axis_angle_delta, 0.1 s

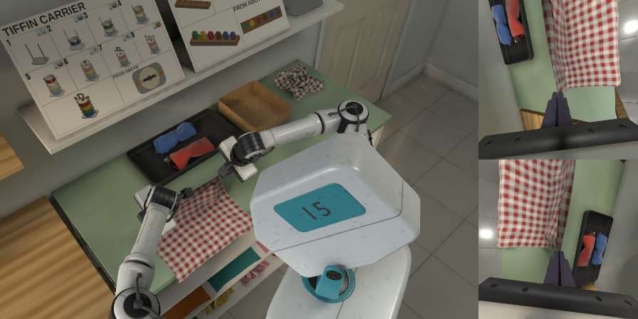R 506 -335 915, 45 -17 -88, 83 -30 48, 2. L 605 -69 916, 45 -17 -88, -82 30 -48, 2. Base. Camera 41 410 1942, 32 -59 -74, -87 -49 0

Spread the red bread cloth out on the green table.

right position: -1.5 0.5 -1.1; rotation: 0.43 0.90 -0.03 1.3; gripper: 0.0
left position: -1.5 0.6 -1.0; rotation: 0.46 0.89 -0.05 1.4; gripper: 0.0
